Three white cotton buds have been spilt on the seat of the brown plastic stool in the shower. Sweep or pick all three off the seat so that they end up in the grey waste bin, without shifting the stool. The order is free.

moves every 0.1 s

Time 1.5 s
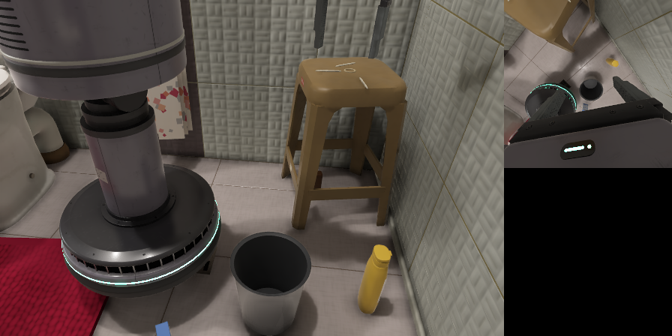C535 R551553436500600500581500442110e507418437

R500500500500500500460
R503503508500501499460
R506507521501503497460
R510511534502505496500
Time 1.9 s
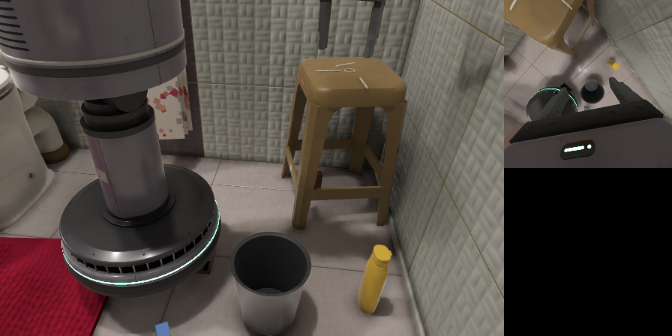C535 R553555442503600501579498439083e507419439

R514514545504506494460
R515515550504507493460
R515515551504508493473
R516515551505507493500
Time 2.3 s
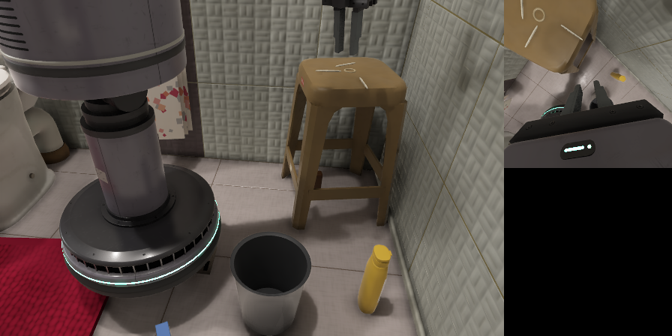C535 R559562464512599505572494430028e509426451

R516516551505507493500
R515516551505507493500
R515516551506507493500
R516516551507507493500
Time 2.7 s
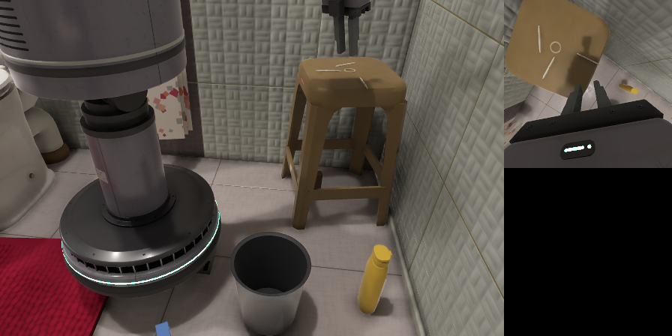C535 R566569486522597510563493423028e509436464

R516516552507507494500
R516516552506507494500
R516516551506507493500
R515517551507506493500
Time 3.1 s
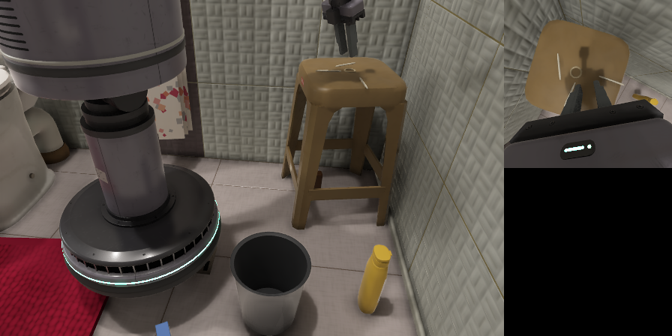C535 R573577509532594514553495416028e506449475

R515517551508506494500
R514517546507506494500
R512515538506505494500
R509511529505503496500
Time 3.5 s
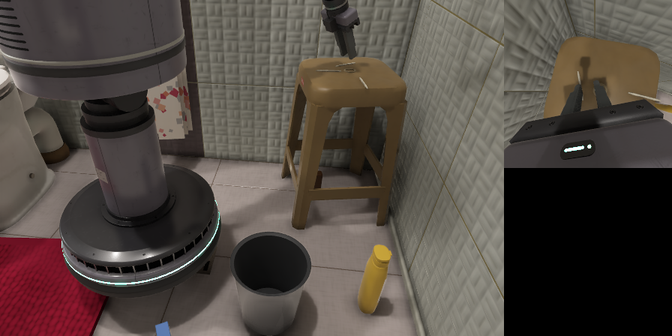C535 R579584527540590519546499411028e502467483

R506508519504502497500
R504505509
R502502503
hold
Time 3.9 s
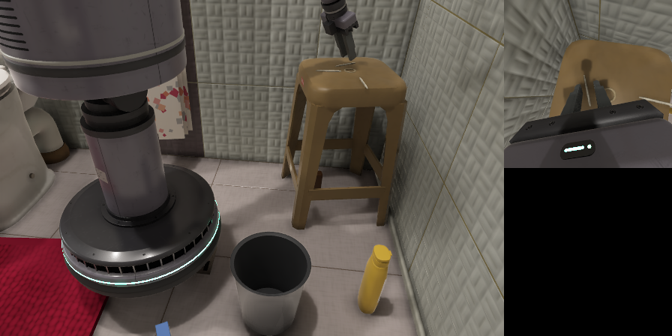C535 R580586531542588521545500411028e500474484

hold
hold
R500502501500500499500
R500505502
R501505503501500499500
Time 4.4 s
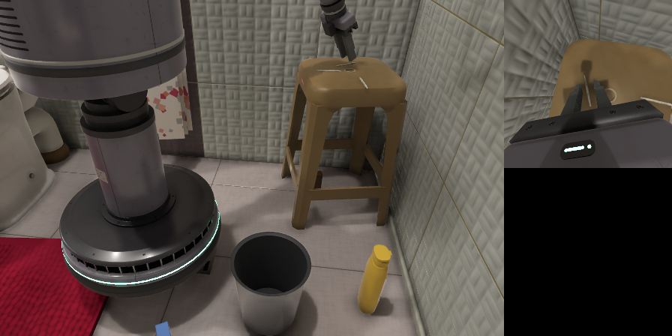C535 R580586531542588521545500411028e499476484

R500505502
R500505502500501499500
R500505502500501499500
R500506502501500499500
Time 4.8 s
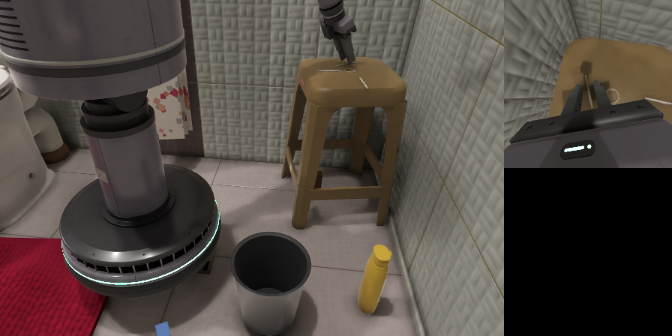C535 R580589532544587521544500410028e498479484

R501506502501500499500
R501505501
R500505500500500499500
R500504500
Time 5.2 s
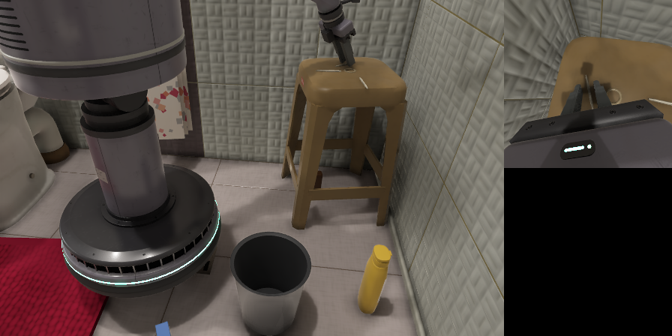C535 R580591533545587522544500410028e497483483

R500505500
R500505500
R500500500
hold
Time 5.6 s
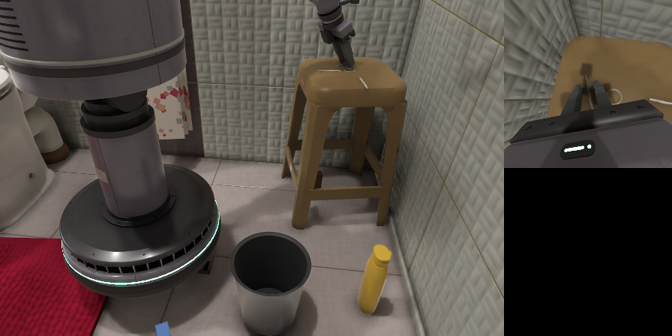C535 R580591533545587522544499410028e496484483

hold
hold
hold
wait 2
R500500500500500500472
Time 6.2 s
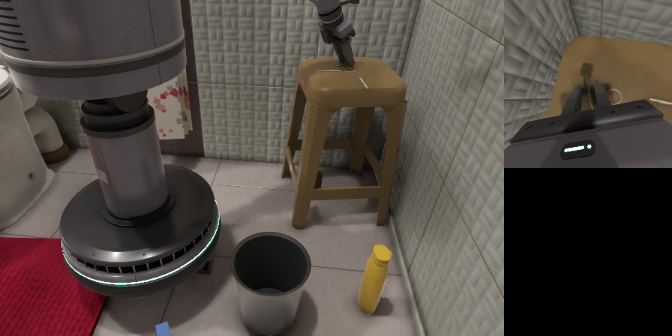C535 R580591533545587522544500410028e497484483

hold
hold
hold
hold
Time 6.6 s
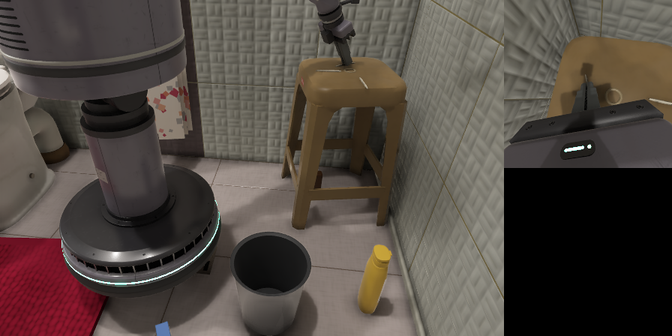C535 R580591533545587522544500410002e497484483

hold
R500498500
R500486500
R500476500
R499482500
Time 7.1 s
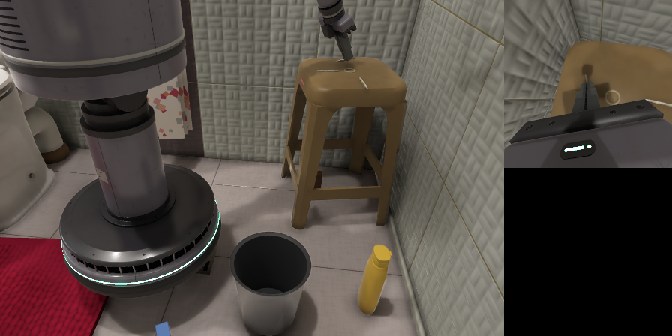C535 R580586533545586522544500410002e499475485

R499494500
hold
hold
R495499487499501503500
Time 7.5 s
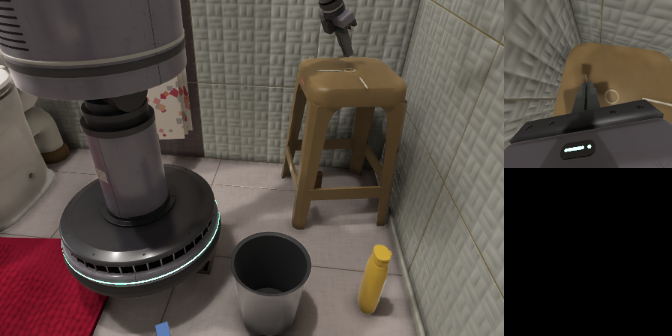C535 R580584533545587522544500410002e499473485

R489498473498502505500
R483495462498503508500
R479494454497504510500
R478494451496504510500
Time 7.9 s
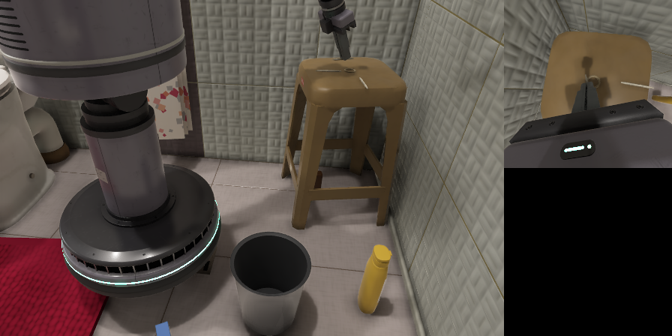C535 R573583517537591518540502408002e504458480

R478495450496503510500
R478497450496504511500
R478498450497504511500
R478501450497504510500
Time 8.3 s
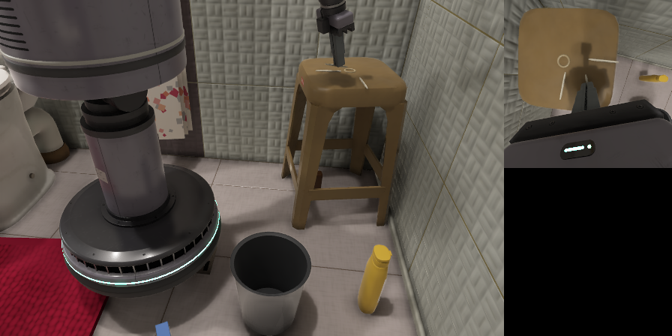C535 R563581495524596512535503406002e508447471

R477504450497504509500
R477507450497503509500
R478509451498503508500
R478512452498503508500
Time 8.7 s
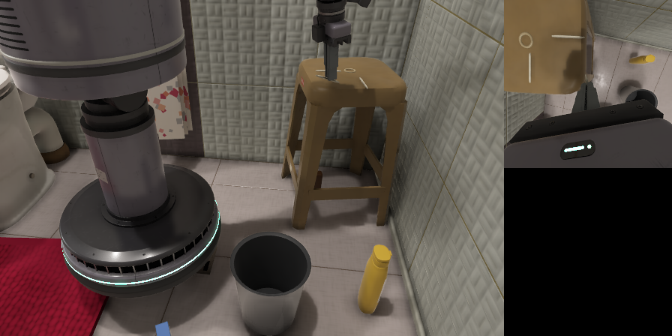C535 R554584474513599508530504405002e512444459

R477515453498503507500
R478518453498502507500
R479520454498502506500
R478522456498502505500
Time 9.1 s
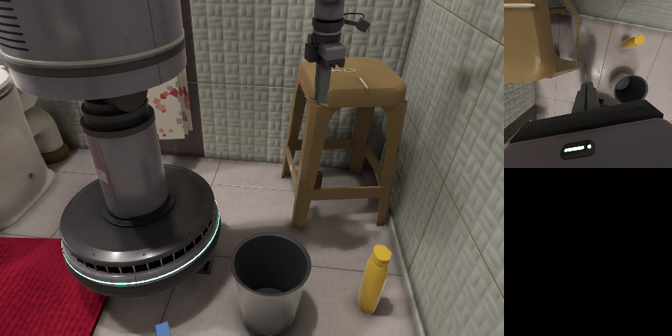C535 R544591453503600506526505404002e514448446

R479523457498502505500
R479525458499502504500
R480527458499501503500
R480528460498501503500
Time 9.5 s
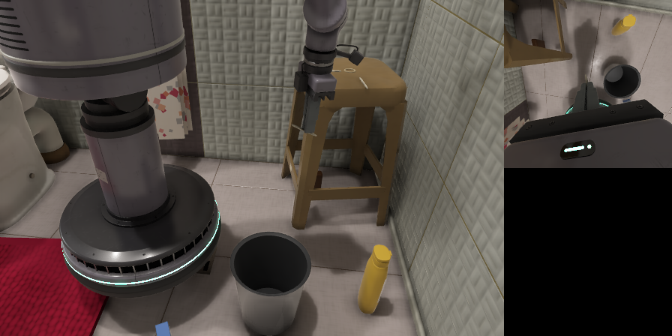C535 R535602434497600506523506403002e515458432

R480530461498501503500
R480531462498501502500
R481532463499501501500
R481534464499501501500
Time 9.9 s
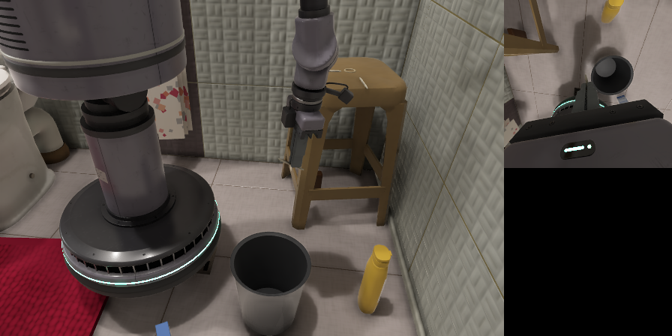C535 R526616418493600505521506402002e511471419

R482536465
R482537467
R483537469498500499500
R485537472
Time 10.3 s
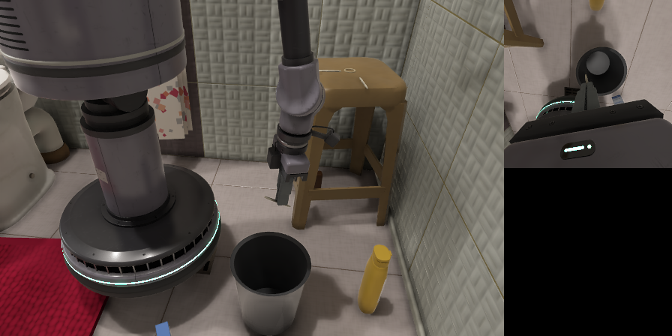C535 R518632403492600505520506402002e502488409

R486534476498500499500
R490526483498500498500
R495516490498500498526
R498508495
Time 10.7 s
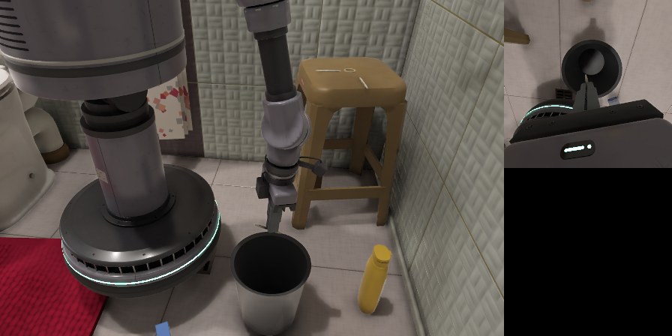C535 R513644395494600503520504402002e494501405

R500504498
R500502500500500500500
hold
hold
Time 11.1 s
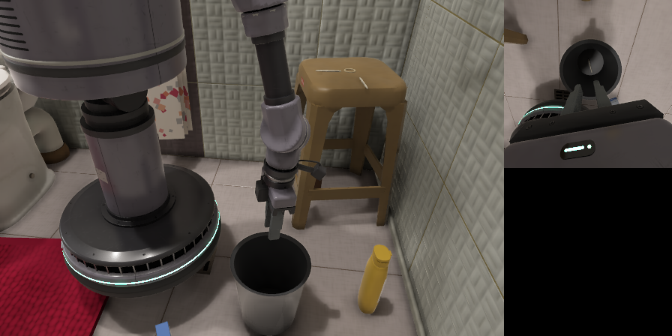C535 R513645395494600503520504402028e493502406

hold
hold
R504489507
R508477515500501501500
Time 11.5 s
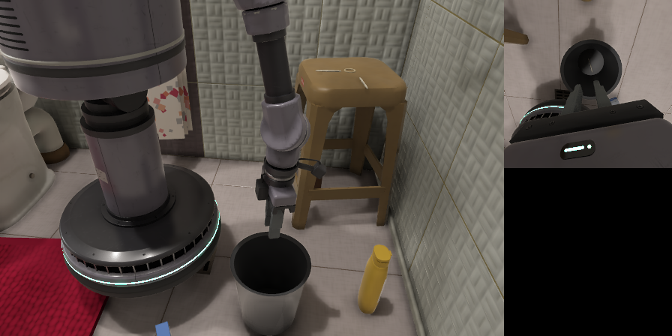C535 R514643396494600503520504402028e495499406

R510469522500501502500
R512464528501501502500
R514463532
R515464534501501501500
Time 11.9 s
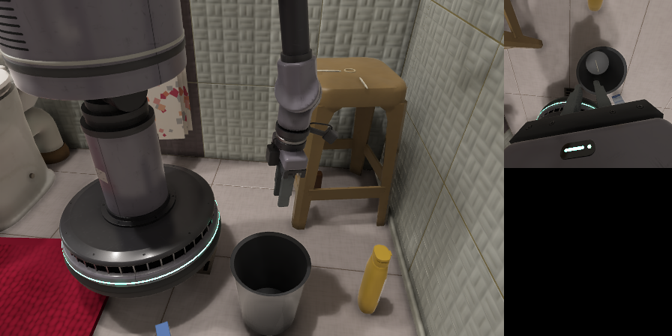C535 R519628408492600503519504402028e506482412

R514466535
R514467536501501501500
R515468538
R515469539501501500500
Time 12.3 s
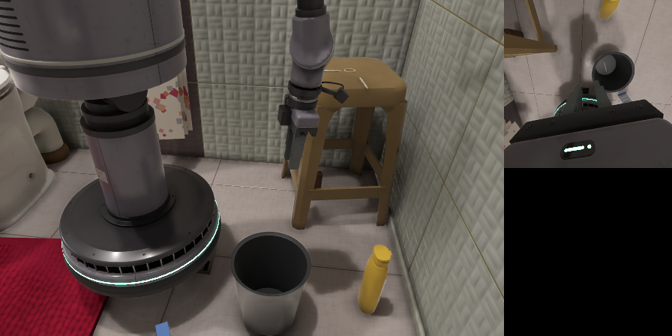C535 R526613424492600503517504402028e513467425

R515471540501502499500
R515472540501502499500
R516473541501502499500
R516474542501502498500
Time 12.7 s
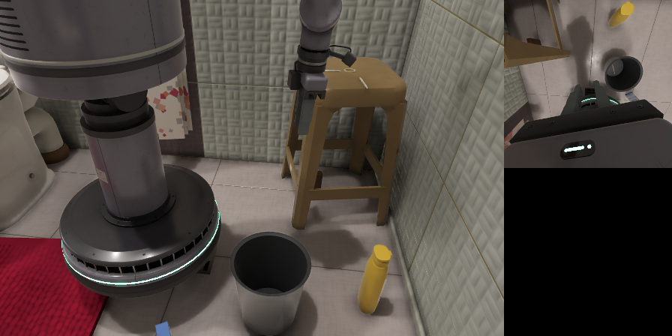C535 R533600441494600503515504401028e515455439

R516475543500502498500
R516476543500502498500
R516478544501502498500
R516481545501503498500
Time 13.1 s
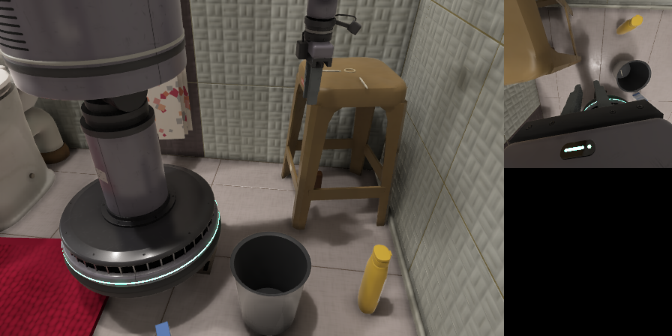C535 R540590460498600502512503401028e513447454

R518483546500503497500
R518486546500503497500
R518489547500504497500
R518493547500504496500
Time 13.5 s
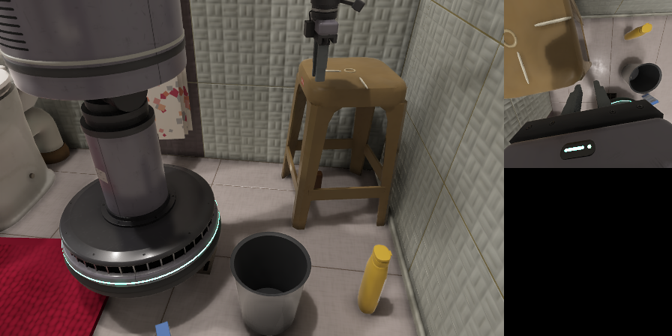C535 R548583481503600501506501400028e509445467

R519497547500504496500
R519502547500504496500
R519507547500503496500
R518511545501503496500
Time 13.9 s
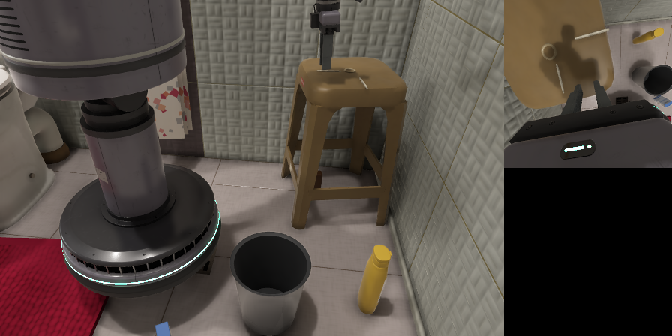C535 R556583502508600499500499400028e505455479

R516513539501503496500
R514513531501503496500
R510511521501502496500
R506507513
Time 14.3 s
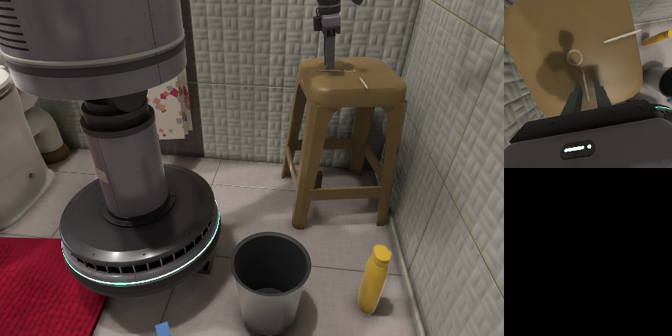C535 R562588516513599499496500400028e500471484

R503504506
hold
R501502500
hold
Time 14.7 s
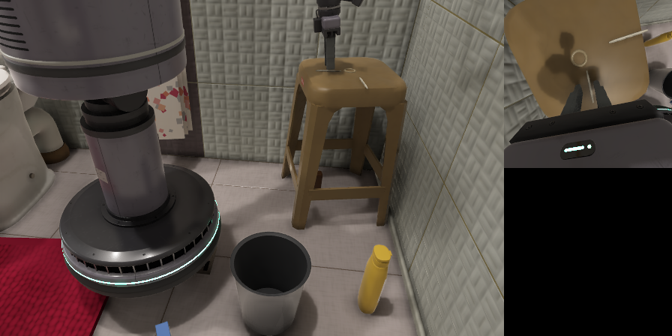C535 R562589518514599500496500400028e500474484

hold
hold
hold
R500502499500501500500
R500504498500502500500
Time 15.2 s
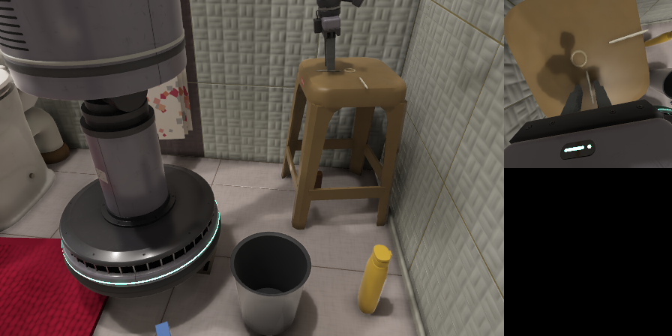C535 R563590517514599500495500400028e500474484

R500505498500502500500
R500505498500502500500
R500505499
R500505499
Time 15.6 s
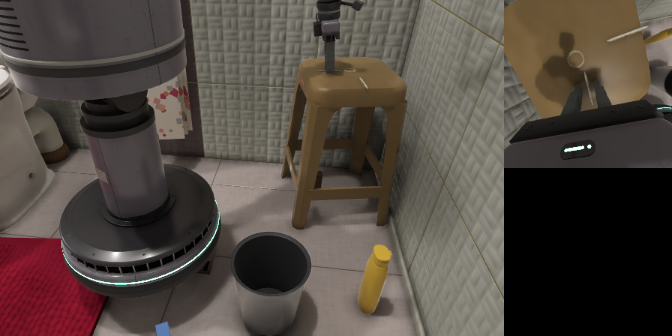C535 R563592517514599499492500400028e499477483

R500504500
R500505500
R500500500
hold
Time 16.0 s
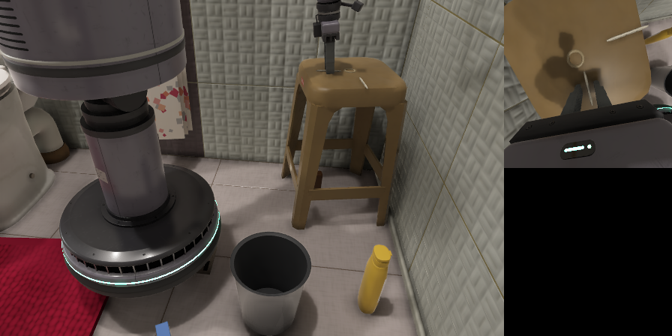C535 R562592517514599499492500400028e499478483

hold
hold
hold
hold
hold
